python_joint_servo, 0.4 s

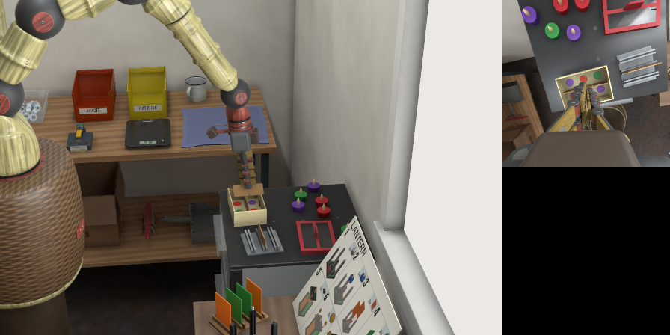R joints -26 34 30 83 -5 26 26, 611 270 105, 11 2 -99, 7 -100 -1, 1. Torso joints 414. Camera 864 -1671 1255, -11 86 -49, 99 12 0
arm.servo_j([-0.449, 0.595, 0.527, 1.450, -0.079, 0.456, 0.447])
arm.gripper.move(0.001)
torso.move(0.414)

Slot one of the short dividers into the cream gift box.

arm.servo_j([-0.481, 0.583, 0.534, 1.466, -0.061, 0.426, 0.269])
arm.gripper.move(0.000)
